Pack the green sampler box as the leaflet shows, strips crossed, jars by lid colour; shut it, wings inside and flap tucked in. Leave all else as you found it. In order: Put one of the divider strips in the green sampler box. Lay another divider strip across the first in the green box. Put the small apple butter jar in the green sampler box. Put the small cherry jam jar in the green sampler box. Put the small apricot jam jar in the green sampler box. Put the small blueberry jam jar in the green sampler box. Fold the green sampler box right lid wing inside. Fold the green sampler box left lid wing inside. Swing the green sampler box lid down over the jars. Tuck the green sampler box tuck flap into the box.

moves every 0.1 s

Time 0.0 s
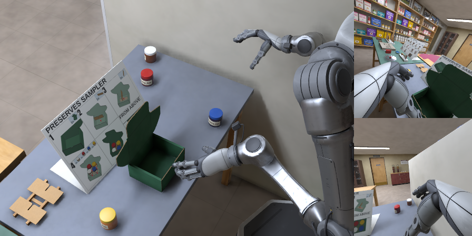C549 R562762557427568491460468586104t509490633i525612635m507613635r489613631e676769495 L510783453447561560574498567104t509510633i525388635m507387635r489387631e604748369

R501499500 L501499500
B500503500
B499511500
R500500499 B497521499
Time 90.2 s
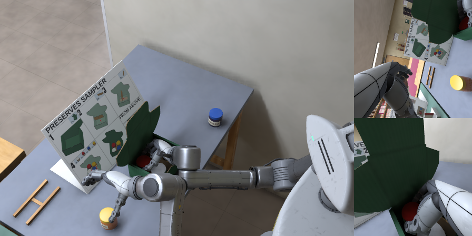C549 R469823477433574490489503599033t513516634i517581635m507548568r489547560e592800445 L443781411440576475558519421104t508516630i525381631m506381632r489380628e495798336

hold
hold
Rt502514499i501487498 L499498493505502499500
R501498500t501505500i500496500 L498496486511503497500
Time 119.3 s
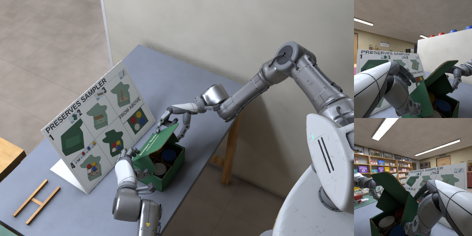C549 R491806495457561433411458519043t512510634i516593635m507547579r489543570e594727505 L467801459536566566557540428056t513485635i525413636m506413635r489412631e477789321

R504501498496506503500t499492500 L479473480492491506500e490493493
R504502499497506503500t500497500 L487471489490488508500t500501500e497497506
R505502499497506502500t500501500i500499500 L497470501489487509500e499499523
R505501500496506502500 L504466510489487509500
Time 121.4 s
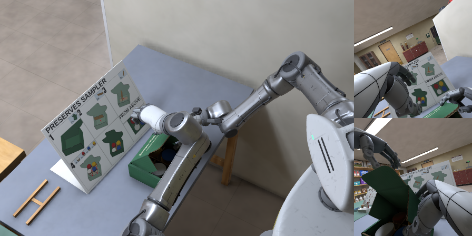C549 R489810492440548437421456542050t511505634i516596636m507547580r489543571e600737504 L477773480483592534578534447057t513486634i525412636m506413635r489412631e477769371

hold
hold
L502500497
R499498499t500498500i501500500 L508504494t501496500i500504500m500504500r500504500
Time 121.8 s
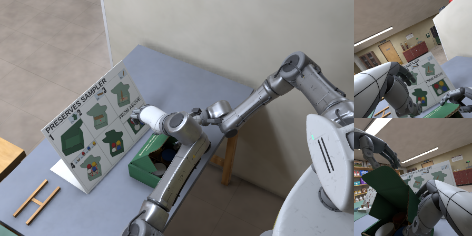C549 R489810492440549437421456542050t511505634i516596636m507547580r489543571e600736504 L477774479483592534578534447057t513486634i525412636m506413635r489412631e477769371

R497497500i501501500 L515508490i500502500m500501500
Ri500502500 L520511486t500499500m500501500r500501500
L521513485t500499500i500501500m500501500r500501500
Ri499502500 L519518487
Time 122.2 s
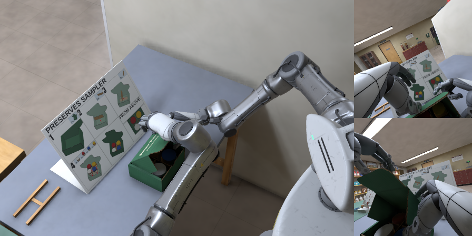C549 R488809493440549436420456542053t511503634i517597636m507547580r489543571e599736504 L484778475483592534578534447050t513481634i525415636m506415635r489415631e480774369

L515523489e506511492
L508527493t500502500i500501500
L501530497t499505500
Rt500504501 L494530502
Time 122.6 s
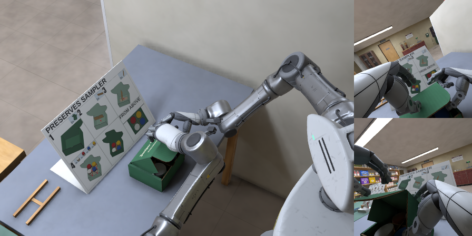C549 R489809492440548437421456542056t510501633i516599636m507547580r489543571e599737504 L489788472483592534578534447048t514480634i525416636m506416635r489415631e483779365

R501497500 L489528505t499505500
R506494504t501505501 L487522506
R513491510t501506501 L488517505e497498498
R520487517 L494515501e498500498
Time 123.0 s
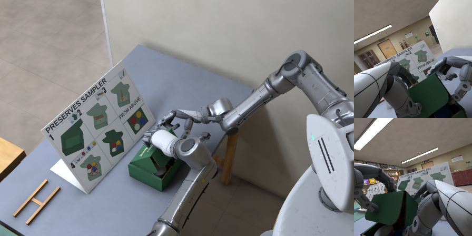C549 R491808495440548437421456542055t511502634i516599636m507547580r489543571e601735505 L484798475483593534578534447052t513484634i525416636m506416635r489416631e483781363

R523484522t501505500 L500516498e502504497
R522481525500499500500t500501500 L504517496t500499501e505506496
R519480526t500498500 L505517496e505506496
R517479526 L504516496t500495500i500503500m500501500r500503500
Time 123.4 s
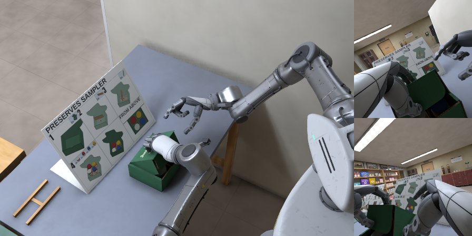C549 R500801506440549436420456541051t511505634i516599636m507547580r489543571e607728507 L485805474483592534578534447055t512486635i525416636m506415635r489416631e484783361

R515480525 L504513496t501490499i499505500m500503500r500506500
R512484521 L505509495t501490499r500501500
R508489513 L506506495t501492499r500501500
R504494506 L504503496t500494499i500503499
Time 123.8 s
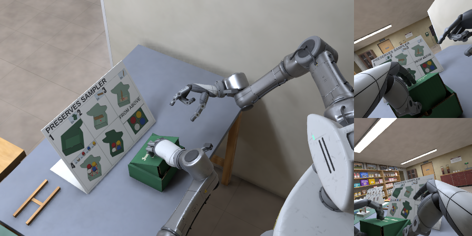C549 R505794515440549436420456541053t511504634i516599636m507547580r489543571e610723507 L487809473482592534578534447050t513482634i524418636m506414636r489417631e486785359

Lt500495499m500504499
Lt499497500i500502500m500504499
Lt499498500i500501500m500503499r500501500
L502500498t499499500i501500500
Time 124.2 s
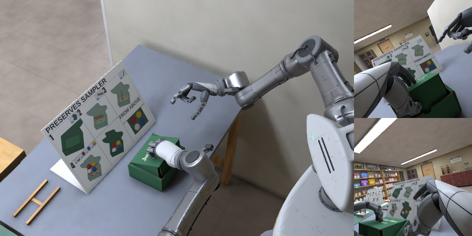C549 R505794515440548436420456541053t511504634i516599636m507547580r489543571e610723507 L488809473483592534577534447050t513483634i525418636m506414636r489417632e486785359

L507502495i500500499m500501500r500501500
L513505491t500499500m500500501r500500499
L516508489t500501500i499500500m500499500r500499500
R501498498 L516510490t500502500i500499501e506506497
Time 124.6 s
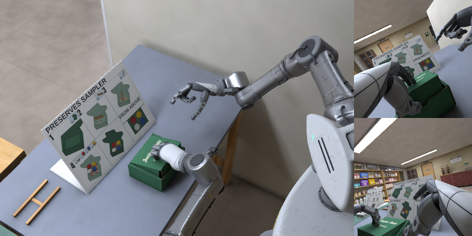C549 R505794515440548436420456541053t511504634i516599636m507547580r489543571e610723507 L492811470483592534577534447051t513482634i525418635m506411636r489415631e488788358

L513512491i500498501m500500499r500499500e505504497
L510512493t499504500i500497500m500499500r500498500
L507511495i500497500m500498500r500497500
L505510497
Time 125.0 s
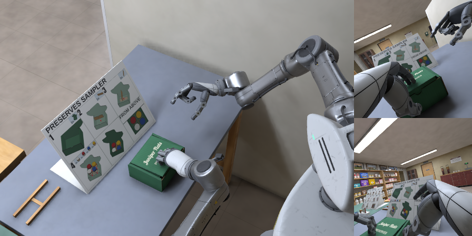C549 R505794515440548436420456541053t511504634i516599636m507547580r489543571e610723507 L496816468483592534578534447058t513486634i525414635m506408636r489412632e491790356

L503508498
L501507498
hold
Lm500503500r500501500
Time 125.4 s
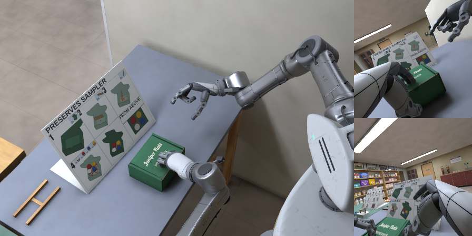C549 R505794515440548436420456541053t511504634i516599636m507547580r489543571e610723507 L497819467482592534577535447060t513486634i525414636m507406636r489410632e492790355

L500501499m499504500
hold
L500499499t500502500i500496500m499503500r500498500
L500491499t499506500i500492500m499499500r500494500
L499480498t499509500i500490500m500495500r500490500
L495469493t499508500i500492500m500493500e489493502
